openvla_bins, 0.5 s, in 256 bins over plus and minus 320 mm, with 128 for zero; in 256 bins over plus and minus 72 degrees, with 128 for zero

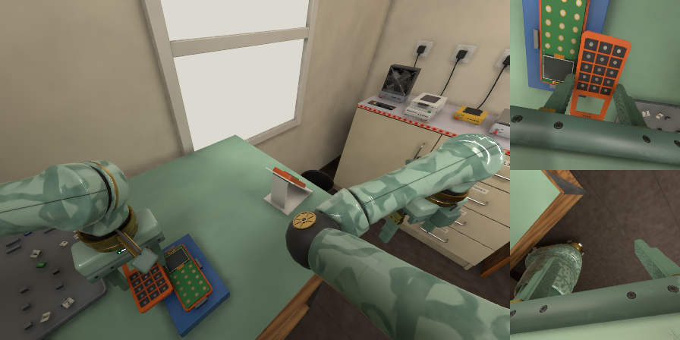R 354 142 478, 0 77 63, 97 -15 18, 110. L -212 190 389, -1 77 63, -75 42 -52, 57. Base. Camera 461, 0 -77 -63

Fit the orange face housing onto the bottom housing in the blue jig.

128 128 128 128 128 128 255 152 127 132 127 128 129 108 128 128 128
